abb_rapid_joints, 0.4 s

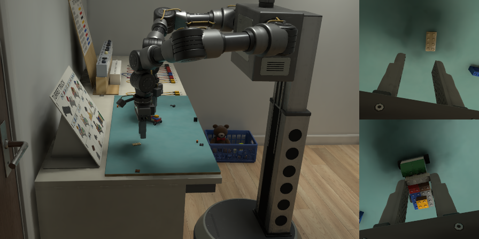R joints 90 2 -113 84 -67 2 37, 516 -34 62, 0 1 -100, -69 -72 -1, 31. L joints 91 25 -113 86 -67 3 -23, 562 227 68, 0 0 -100, 11 -99 0, 38. Torso joints 760. Base. Camera 610 1609 668, -13 -92 -36, -99 12 4
T_ROB_R: MoveAbsJ [90.2,1.9,-112.5,84.0,-67.3,2.4,36.5], vmax, fine, tool0;
T_ROB_R: g_MoveTo 30.7;
T_ROB_L: MoveAbsJ [91.2,25.3,-113.2,85.9,-67.5,3.0,-22.9], vmax, fine, tool0;
T_ROB_L: g_MoveTo 37.7;
Set_torso [760.4];
Set_base [0.0,0.0,0.0];

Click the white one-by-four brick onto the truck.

T_ROB_R: MoveAbsJ [89.4,1.7,-113.0,82.7,-66.7,2.2,35.5], vmax, fine, tool0;
T_ROB_R: g_MoveTo 0.0;
